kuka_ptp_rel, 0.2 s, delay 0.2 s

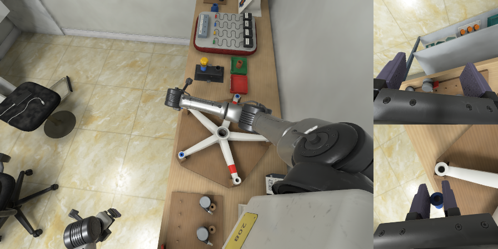R joints 19 32 -29 82 7 -89 95, 503 -406 183, 13 -47 -87, -96 -27 1, 23. L joints 7 26 -31 102 26 -94 33, 393 216 168, 0 0 -100, 0 -100 0, 94. Torso joints 625. Base. Head -52 66. Camera 197 -47 951, 25 -32 -91, -79 -62 0

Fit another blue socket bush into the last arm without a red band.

R: GRIP(0.0)
